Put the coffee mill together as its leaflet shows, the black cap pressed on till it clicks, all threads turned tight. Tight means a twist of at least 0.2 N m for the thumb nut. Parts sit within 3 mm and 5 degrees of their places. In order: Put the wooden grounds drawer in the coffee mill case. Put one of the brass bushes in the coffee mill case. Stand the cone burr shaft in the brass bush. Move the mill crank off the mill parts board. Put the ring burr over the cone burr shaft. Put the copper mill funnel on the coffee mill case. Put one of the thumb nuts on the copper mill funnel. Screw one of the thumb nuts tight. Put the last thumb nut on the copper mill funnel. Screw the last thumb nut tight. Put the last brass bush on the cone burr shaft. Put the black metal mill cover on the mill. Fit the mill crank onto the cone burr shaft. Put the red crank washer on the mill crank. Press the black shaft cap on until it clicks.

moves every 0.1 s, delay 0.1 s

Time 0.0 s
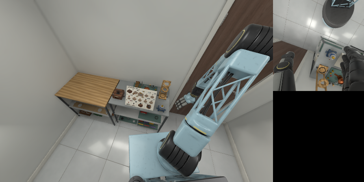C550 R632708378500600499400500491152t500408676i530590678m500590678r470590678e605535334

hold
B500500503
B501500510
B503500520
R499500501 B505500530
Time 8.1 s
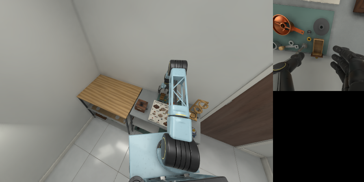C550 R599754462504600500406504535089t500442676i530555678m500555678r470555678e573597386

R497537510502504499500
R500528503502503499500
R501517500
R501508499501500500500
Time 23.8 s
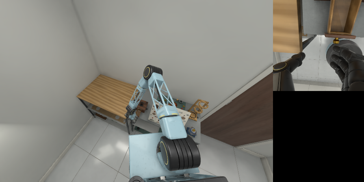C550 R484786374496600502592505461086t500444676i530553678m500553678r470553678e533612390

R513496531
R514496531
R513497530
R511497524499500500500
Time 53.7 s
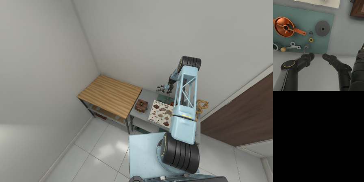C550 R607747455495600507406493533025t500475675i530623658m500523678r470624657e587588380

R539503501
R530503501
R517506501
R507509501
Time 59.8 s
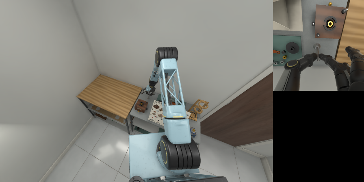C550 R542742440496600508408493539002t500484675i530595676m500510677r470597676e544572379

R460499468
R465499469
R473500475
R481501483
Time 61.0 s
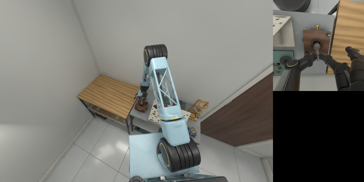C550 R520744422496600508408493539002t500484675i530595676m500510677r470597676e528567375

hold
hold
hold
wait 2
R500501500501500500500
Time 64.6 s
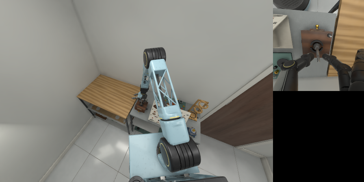C550 R519751422496599509408493540026t500474675i530622659m500523678r470622660e528572377

R501480501
R506479506500499500500m500501500
R515485513500498500500
R525494523500497499500
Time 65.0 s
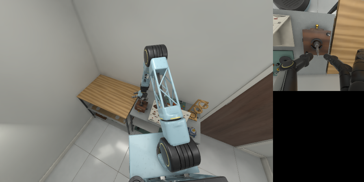C550 R520744423496599510408493539033t500471675i530622659m500527678r470624657e529567375

R533502530500497498500
R538506532500497498500
R543507530501496499500
R548508525501496499500e531515510
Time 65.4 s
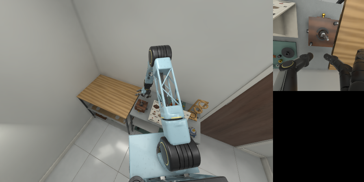C550 R533743435498600509406495535033t500471675i530622659m500527678r470625657e537570378

R552508518501495498500
R552508511501495498500
R554507506501496498500
R555507503501496498500
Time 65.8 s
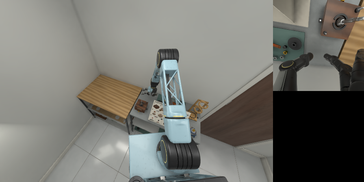C550 R555747443499600510404497528033t500471675i530622659m500527678r470625657e552576381

R555507502501496498500
R554507503501496498500
R554507502501496498500
R554507502501496498500
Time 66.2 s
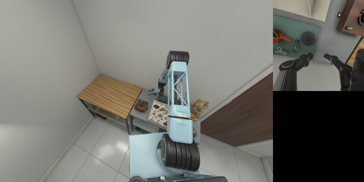C550 R578750444501599511402499522033t500471675i530622659m500527678r470625657e568580382

R555507502501496498500
R554507503501495498500e536513495
R554508502501495498500e535514494
R553508502501496498500e534515493
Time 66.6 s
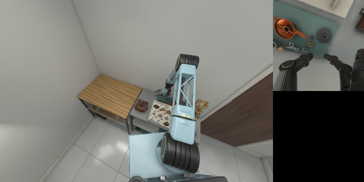C550 R601753446503599512401501515033t500471675i530622659m500527678r470625657e584585380

R555506503502496498500e535515492
R555507502501496498500e534516491
R555507502501496498500e534518490
R553508502501496498500e533519489
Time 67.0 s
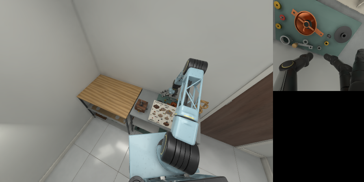C550 R625756447505599513400504508033t500471675i530622659m500527678r470625657e599592377

R553507503501496498500e532521489
R550510502502496498500e529523490
R544517502502496498500
R532523501501496498500
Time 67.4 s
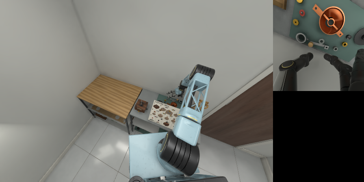C550 R647760448506599514400506502033t500471675i530622659m500527678r470625657e613601373

R516526500501497498500
R505521500
R500512500
R500505500
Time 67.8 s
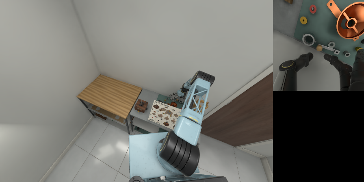C550 R656770448507599515400508498033t500471675i530622659m500527678r470625657e618613371

hold
hold
hold
R498500500
hold
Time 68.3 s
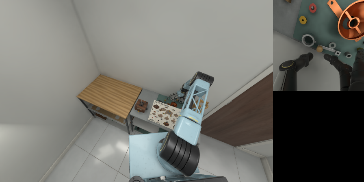C550 R656771449508598516400508498033t500471675i530622659m500527678r470625657e618614371

R499502500
R499505499
R497513499
R496519499
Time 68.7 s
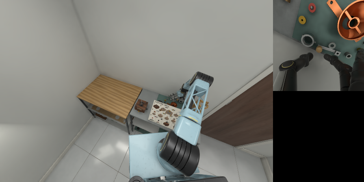C550 R656772449508598516400508498033t500471675i530622659m500527678r470625657e618614372

R497522499
R500519500
R500513499
R500506500
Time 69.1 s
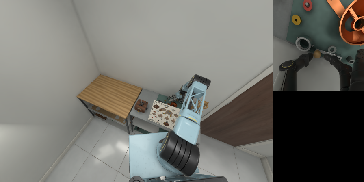C550 R655781448508598516400508498033t500471675i530622659m500527678r470625657e618622372

hold
R500501500t500500501
R500500500
hold
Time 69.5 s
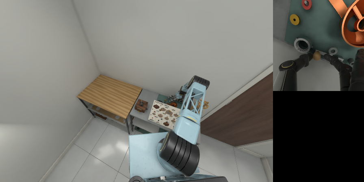C550 R655783448508598516400508498034t500470676i530622659m500527678r470625657e618624372

Rt500502500i500503497m500498500
Rt500505500m500495500
Rt500501500
Ri500503497m500495500
Rm500495500
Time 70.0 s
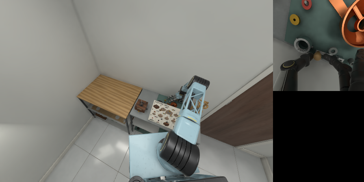C550 R655783448508598516400508498028t500472676i530621660m500524678r470625657e618624372

Rm500495500
Rt500505499m500497499r500499501
Rt500512496i500501499m500487495r500495504
R501500499t500520493i500498502m500476489r500493506
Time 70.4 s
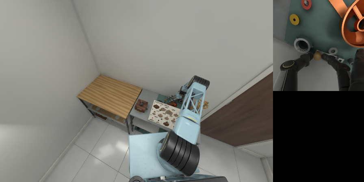C550 R655783448508598516400508498024t500472676i530621660m500519678r470624657e618624372

Rt500522492i500494505m500471486r500492506
Rt500520492i500493506m500471486r500492506
Ri500492506m500470486r500492506
Ri500494504r500492505
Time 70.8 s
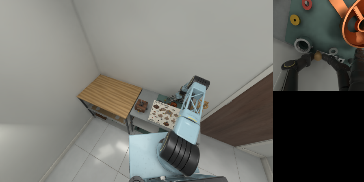C550 R655783448508598516400508498019t500476675i530615665m500518677r470616664e618624372

Rt500519493i500495504m500471486r500492505
Ri500495503r500492505
R500499500i500495503r500492505
R500497500r500492505
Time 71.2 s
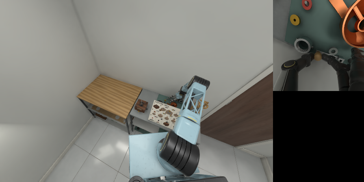C550 R655783448508598516400508498019t500476675i530608670m500518677r470606670e618624372

R499493500i500496502r500492504
R499486500
R498479500i500496502m500471487
R493476501t500518493i500496502r500497501
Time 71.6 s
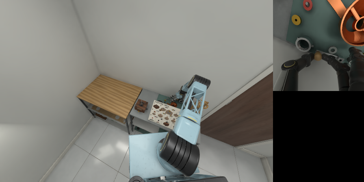C550 R655780448508598516400508498019t500476675i530603673m500518677r470597675e618621372

R485479501500501501500
R473488502500502501500
R462496502499502500500i500497501m500472487
R453500503499502500500
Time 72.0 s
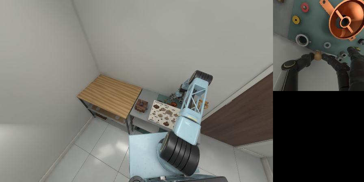C550 R649772449508598516400508499019t500476675i530599675m500518677r470594676e614611374

R449500503500503500500t500517494i500497501m500473487
R449499502500503500500i500497501
R448499503499502500500
R447500503499502500500e456491515
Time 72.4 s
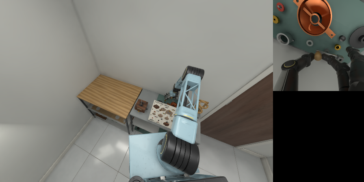C550 R628772450508598516400508503019t500476675i530596676m500518677r470594676e600606380

R446500503499503500500e455493514
R446500503500503500500e454493512
R447500503500502500500e455496511
R447500503499502500500e456497509
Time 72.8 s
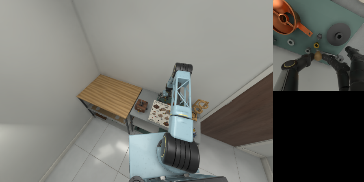C550 R605771451509598515401508507019t500476675i530594676m500518677r470594676e581602386

R448500503499503500500e455497507
R450499503e457497505
R454501502500502500500e460500504
R462508502500502500500e467506503
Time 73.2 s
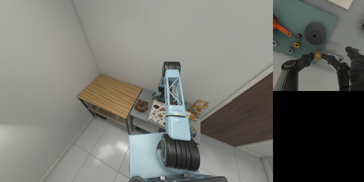C550 R583772452510598514401508510019t500476675i530594676m500518677r470594676e562601389

R473515502500502500500e476513503
R486517501e488516503
R495514500500501501500e496513502
R500508500e500507501
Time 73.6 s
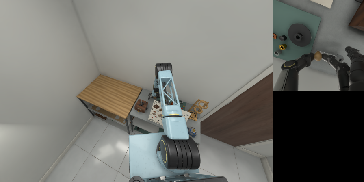C550 R571777452510598514401509513019t500476675i530594676m500518677r470594676e551606390

Re501502500
hold
hold
R500499500
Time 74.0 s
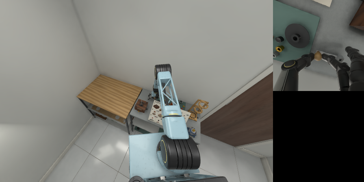C550 R571779453510599514401508514019t500476675i530594676m500518677r470594676e551608390

hold
hold
R501501500
R501503500
R500507500500501502500
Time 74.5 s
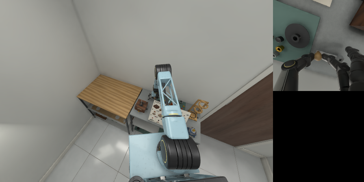C550 R571779453510599514401508514019t500476675i530594676m500518677r470594676e551608391

R500510500
R501511500501500502500
R499510500
R499506499
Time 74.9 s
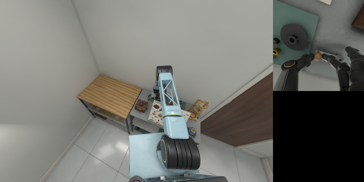C550 R571784453507599514401505514019t500476675i530594676m500518677r470594676e554612391

R499503499
R501501500
R501500500
hold
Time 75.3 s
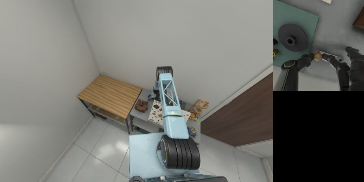C550 R571785453507599515401505514019t500476675i530594676m500518677r470594676e555613391

hold
Rt500508497m500486494
Rt500499500m500499500
Rm500501500
hold
Rt500499500
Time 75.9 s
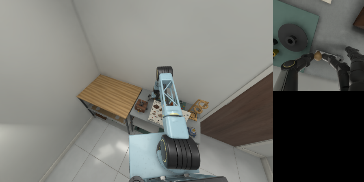C550 R571785453507599515401505514022t500474676i530594676m500520678r470594676e555613391

Rm500501500
Rt500495500i500502499m500505500r500502499
Rt500491500i500515492m500511500r500515492
Rt500492500i500517491m500509500r500520489
Rt500496500i500517490r500520488
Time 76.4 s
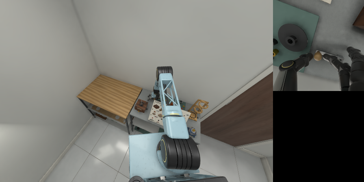C550 R571785453507599515401505514035t500469676i530602673m500527678r470602672e555613391

Rt500500501i500515489r500516489
Rt500501500i500513490r500511491
Ri500510492r500507494
hold
